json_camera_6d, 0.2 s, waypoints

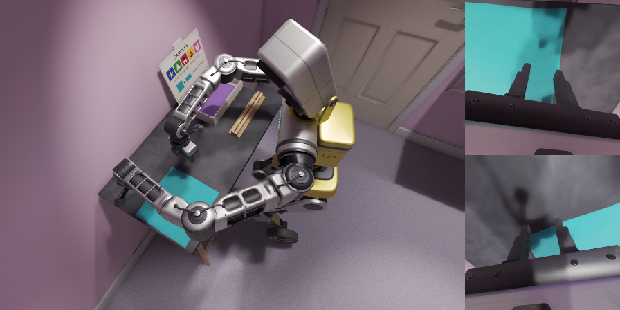R -185 8 978, 4 49 87, 76 55 -34, 38. L -320 151 903, 3 49 87, -76 -55 34, 38. Base. Camera 933, -4 -49 -87
{"right": {"position": [-0.185, 0.008, 0.978], "rotation": [0.643, -0.679, 0.354, 0.764, 0.546, -0.343], "gripper": 0.038}, "left": {"position": [-0.320, 0.151, 0.903], "rotation": [-0.643, 0.677, -0.358, -0.765, -0.548, 0.338], "gripper": 0.038}, "base": [0.000, 0.000, 0.000]}

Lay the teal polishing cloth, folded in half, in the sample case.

{"right": {"position": [-0.185, 0.008, 0.978], "rotation": [0.644, -0.678, 0.355, 0.764, 0.546, -0.343], "gripper": 0.038}, "left": {"position": [-0.320, 0.151, 0.903], "rotation": [-0.644, 0.676, -0.358, -0.765, -0.548, 0.339], "gripper": 0.038}, "base": [0.000, 0.000, 0.097]}
